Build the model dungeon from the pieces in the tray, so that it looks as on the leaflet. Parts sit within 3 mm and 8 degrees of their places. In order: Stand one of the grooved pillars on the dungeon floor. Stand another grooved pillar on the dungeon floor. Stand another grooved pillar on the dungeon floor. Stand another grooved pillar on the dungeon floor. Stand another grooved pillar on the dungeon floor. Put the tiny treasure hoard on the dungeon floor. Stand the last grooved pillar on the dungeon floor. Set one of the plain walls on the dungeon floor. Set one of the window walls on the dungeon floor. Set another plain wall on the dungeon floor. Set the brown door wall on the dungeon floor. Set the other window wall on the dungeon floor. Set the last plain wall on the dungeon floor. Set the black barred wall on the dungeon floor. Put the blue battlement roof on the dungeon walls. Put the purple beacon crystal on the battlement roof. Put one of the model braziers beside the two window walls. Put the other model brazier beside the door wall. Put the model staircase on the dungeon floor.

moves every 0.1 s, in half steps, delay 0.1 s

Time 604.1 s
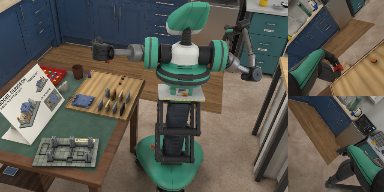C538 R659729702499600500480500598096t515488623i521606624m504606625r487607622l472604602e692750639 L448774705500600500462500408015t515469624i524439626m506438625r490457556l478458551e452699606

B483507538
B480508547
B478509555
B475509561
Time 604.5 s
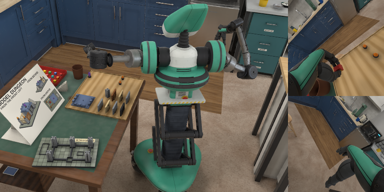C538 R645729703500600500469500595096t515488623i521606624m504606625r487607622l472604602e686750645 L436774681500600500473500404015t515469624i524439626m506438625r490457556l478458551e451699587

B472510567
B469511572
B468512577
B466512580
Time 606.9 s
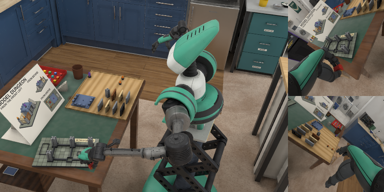C538 R543729661500600500403500523096t515488623i521606624m504606625r487607622l472604602e612750666 L453774470500600500568500427015t515469624i524439626m506438625r490457556l478458551e545699432

hold
L494500511500506500500
L487500525500512500500
L476504542500522500500
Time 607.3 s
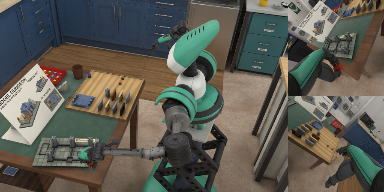C538 R543729661500600500403500523096t515488623i521606624m504606625r487607622l472604602e613750666 L452774472500600500566500425015t515469624i524439626m506438625r490457556l478458551e544699432

L469506555500528500500
L464508563500532500500
L463508565500534500500
L462508567500536500500
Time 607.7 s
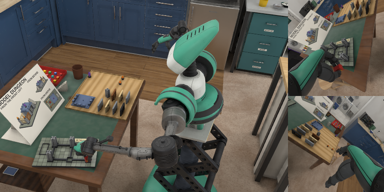C538 R543729661500600500403500523096t515488623i521606624m504606625r487607622l472604602e613750666 L446776484501600500549500413015t515469624i524439626m506438625r490457556l478458551e533704433

L460508568499536502500
L460508568499536502500
L462510569500536500500t502486496i499508497m500506498
L462526567502534501500
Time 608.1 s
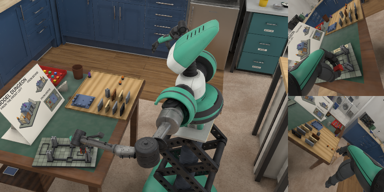C538 R543729661500600500403500523096t515488623i521606624m504606625r487607622l472604602e613750666 L437778498500600500524500403015t515469624i524439626m506438625r490457556l478458551e516712438

L464544563501532503500
L472564547499526502500
L482574532500516500500
L493566514500508500500
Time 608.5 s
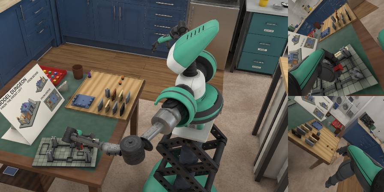C538 R543729661500600500403500523096t515488623i521606624m504606625r487607622l472604602e613750666 L430788510500600500503500400015t515469624i524439625m507438626r490457556l478458551e502721448

L498546506
L500522500
hold
hold
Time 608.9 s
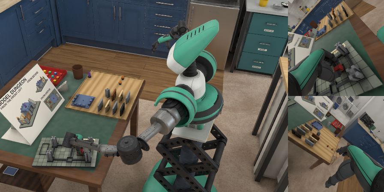C538 R543729661500600500403500523096t515488623i521606624m504606625r487607622l472604602e613750666 L430797511500600500501500400015t515469624i524439625m507438626r490457556l478458551e498725452

hold
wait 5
L499504502499498502500
L499510504497496501500
L499512504
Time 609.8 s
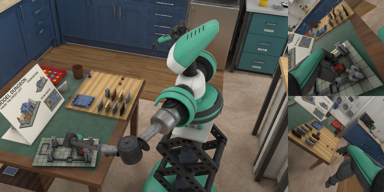C538 R543729661500600500403500523096t515488623i521606624m504606625r487607622l472604602e613750666 L430797511499600500502500400015t515469624i524439625m507438626r490457556l478458551e499725451

L499512502500498500500
L500510500
L500510500
L499508502
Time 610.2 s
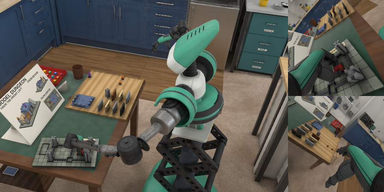C538 R543729661500600500403500523096t515488623i521606624m504606625r487607622l472604602e613750666 L430800511499600500503500400015t516469624i524439625m507438626r490457556l478458551e498726452

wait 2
Lt500493498i499504499m500503499
L500504500t500499500i500500501m500501500
Lt500501500i500499500m500499500
Lt500501500i500498500m500498500
Lt500502500i500498499m500497500
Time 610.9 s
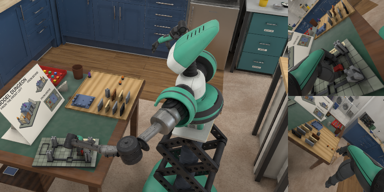C538 R543729661500600500403500523096t515488623i521606624m504606625r487607622l472604602e613750666 L430800512499600500503500400018t516471625i524438626m507438626r490457556l478458551e498726452

Lt500502500i500497500m500497500
Lt500505500i500494500m500494500r500500503l500501503
Lt500503500r500501504
Li500496500r500502507l501502506
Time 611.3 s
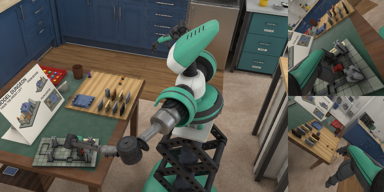C538 R543729661500600500403500523096t515488623i521606624m504606625r487607622l472604602e613750666 L430800512499600500503500400027t516475625i524434625m507433626r490458558l478459552e498726452

hold
L499490502t499500500r500499503l500500503
L501472503r500500502l500500502
L503450514500496500500r500500502
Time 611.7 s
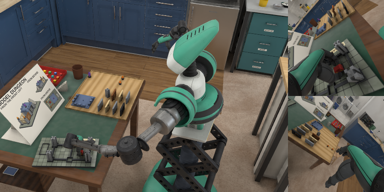C538 R543729661500600500403500523096t515488623i521606624m504606625r487607622l472604602e613750666 L430799512499600500503500400030t515475625i524431625m507431626r490459563l478460557e498726452

L508434531500494500500
L511436555500490500500t500504500i500496500m500496500l501500501
L517454581500486500500r500501501e488490508
L519474599500484500500e481494516
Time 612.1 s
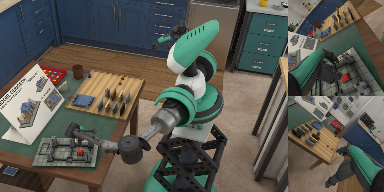C538 R543729661500600500403500523096t515488623i521606624m504606625r487607622l472604602e613750666 L431787520499600500509500400033t515477625i524429625m507429626r490459565l479461559e499723451

L521486604500484500500
L522492606500482500500
L522494606500482500500
L521494606500482500500
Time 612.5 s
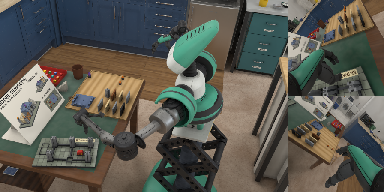C538 R543729661500600500403500523096t515488623i521606624m504606625r487607622l472604602e612750666 L436784542499600499521499402038t515479625i524427625m507427626r490460566l479461559e494723455

L521492606500482500500
L521492606500482500500e465504555
L523494605502482501500e464502561
L521492604502482501500
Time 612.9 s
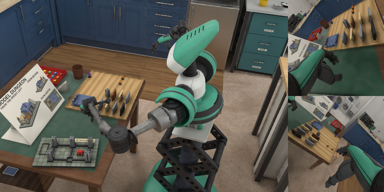C538 R543729661500600500403500523096t515488623i521606624m504606625r487607622l472604602e613750666 L440782565500600499533499406038t515479625i524427625m507427626r490460566l479461559e487725466

L523494605500482500500
L521494606499482502500
L521492606501482503500
L521492606502482501500
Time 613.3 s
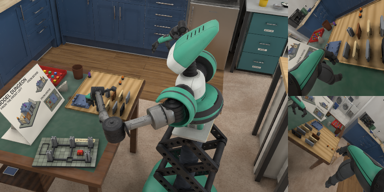C538 R543729661500600500403500523096t515488623i521606624m504606625r487607622l472604602e613750666 L445781587500600499545499411038t515479625i524427625m507427626r490460566l479461559e480727482

L523492605502482501500e485500597
L523492605500482500500e490496601
L521492606499482502500e499498606
L521494606499482502500e507500607
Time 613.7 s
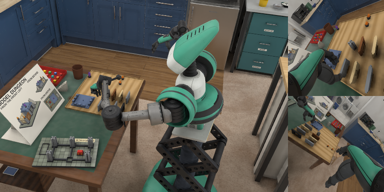C538 R543729661500600500403500523096t515488623i521606624m504606625r487607622l472604602e613750666 L449780609501600499556499417038t515479625i524427625m507427626r490460566l479461559e476727502

L523494605502482501500e516496606
L523496600502482501500
L520494595501484503500
L515504574501488503500
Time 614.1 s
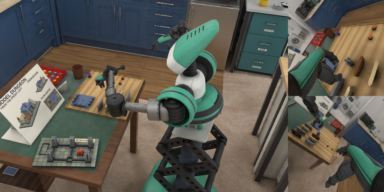C538 R543729661500600500403500523096t515488623i521606624m504606625r487607622l472604602e613750666 L454779631500600499566499425038t515479625i524427625m507427626r490460566l479461559e479726525

L509518544500492500500
L502524518500496500500
hold
hold
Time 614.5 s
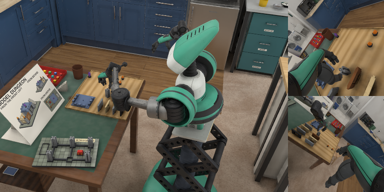C538 R543729661500600500403500523096t515488623i521606624m504606625r487607622l472604602e613750666 L455782640500600499570499429038t515479625i524427625m507427626r490460566l479461559e485728538

hold
L500500500
L500506500
L503518499502502501500
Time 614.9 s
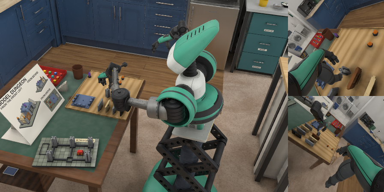C538 R543729661500600500403500523096t515488623i521606624m504606625r487607622l472604602e613750666 L455782640500600499570500429038t515479625i524427625m507427626r490460566l479461559e485728538

L503528499
L501536498
L500536500t500493500i500505500m500506500
L501532498
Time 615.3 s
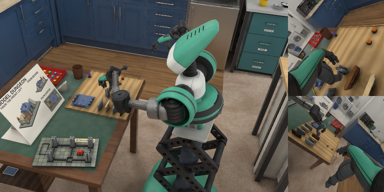C538 R543729661500600500403500523096t515488623i521606624m504606625r487607622l472604602e613750666 L456788640500600500569500428038t515479625i524427625m507427626r490460566l479461559e485730537

L501520498i500505500m500506500
L500508500i500501500m500502500
Lt501493498i499504499m499504498r500500499l500500499
Lt500498500i500501500m500502500r501500500l500501500
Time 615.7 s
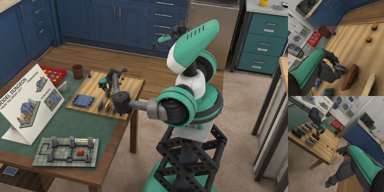C538 R543729661500600500403500523096t515488623i521606624m504606625r487607622l472604602e613750666 L456792640500600500569500428025t515473625i524432625m507433626r490460566l479461559e486733538

Lt501494499i499503500m500504499r500500499l500500499
Lt501489497i499505499m500506498r500500497l500500498
Lt501484495i499508498m499508497l501500497
Lr500500497l501499497
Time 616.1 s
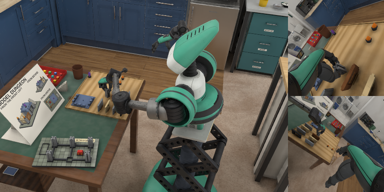C538 R543729661500600500403500523096t515488623i521606624m504606625r487607622l472604602e613750666 L456792640500600500569500428020t515469624i523434625m506435625r490460564l478461558e486733538

Li499508498m500509497r500500497
Lm500509497l501499498
Lr500500497l500500498
Lt501485495l500500498
Lr500499497l500500498
L501490498
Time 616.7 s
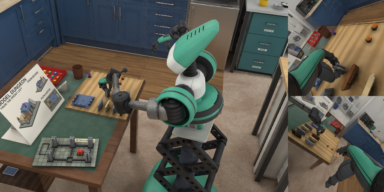C538 R543729661500600500403500523096t515488623i521606624m504606625r487607622l472604602e613750666 L456792640500600500569500428019t515469624i523435625m506436625r490460559l479460554e486733538

L501472498l500499498e491482495
L498448489500502500500e483470483
L493426474500504500500r500499499
L486422450500508500500
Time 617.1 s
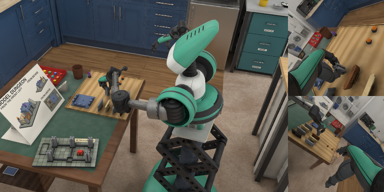C538 R543729661500600500403500523096t515488623i521606624m504606625r487607622l472604602e612750666 L456787639500600500569500428019t515469624i523435625m506436625r490459557l478459551e484730536

L479438424500512500500
L473458405500514500500r499499499l500499500
L472478396499516497500e476490393
L471488393499518497500e485492392
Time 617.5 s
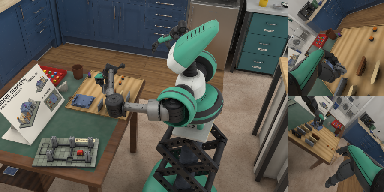C538 R543729661500600500403500523096t515488623i521606624m504606625r487607622l472604602e612750666 L451774625499600501564501423019t515469624i523435625m506436625r490458556l478459551e478725520

L469492393498518499500e494496395
L469492393498518499500e502496396
L472494391501516498500e509496401
L472494391501516498500e516496406
